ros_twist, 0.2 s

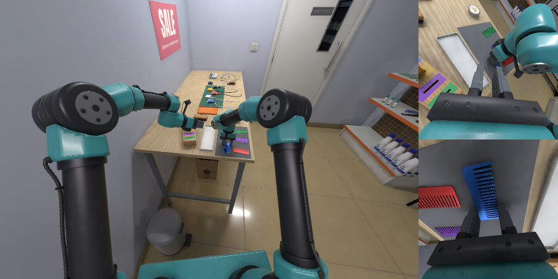R 691 -184 12, 0 -1 -100, 23 97 -1, 37. L 696 -16 168, 34 -80 -49, -80 -52 30, 20. Camera 53 -8 626, 74 -7 -67, -9 -100 0

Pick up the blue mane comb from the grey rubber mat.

right_twist: {linear: {x: 0.000, y: 0.001, z: 0.022}, angular: {x: 0.00, y: 0.00, z: 0.00}}
right_gripper: {position: 0.001}
left_twist: {linear: {x: -0.003, y: -0.002, z: -0.003}, angular: {x: -0.02, y: 0.00, z: 0.03}}
left_gripper: {position: 0.020}
